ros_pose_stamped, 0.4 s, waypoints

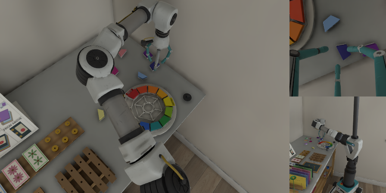R -110 -757 58, 0 1 -100, -45 -89 -1, 57, tips 0 -35 200, 30 18 199, -31 18 199. Base. Camera 178 -226 818, -20 -42 -88, -95 30 7
pose: {position: {x: -0.1097, y: -0.7567, z: 0.0582}, orientation: {x: -0.972, y: 0.234, z: 0.001, w: 0.006}}
gripper: {position: 0.0569}
thumb: {thumb_x: 0.0000, thumb_y: -0.0348, thumb_z: 0.1997}
index: {index_x: 0.0297, index_y: 0.0178, index_z: 0.1992}
middle: {middle_x: -0.0305, middle_y: 0.0175, middle_z: 0.1994}
base: {forward: 0.0000, left: 0.0000, turn_left: 0.000}

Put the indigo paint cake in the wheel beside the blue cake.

pose: {position: {x: -0.1175, y: -0.7715, z: 0.0367}, orientation: {x: -0.963, y: 0.268, z: 0.000, w: 0.003}}
gripper: {position: 0.0574}
thumb: {thumb_x: 0.0000, thumb_y: -0.0349, thumb_z: 0.1996}
index: {index_x: 0.0295, index_y: 0.0175, index_z: 0.1991}
middle: {middle_x: -0.0307, middle_y: 0.0172, middle_z: 0.1992}
base: {forward: 0.0001, left: -0.0001, turn_left: 0.000}
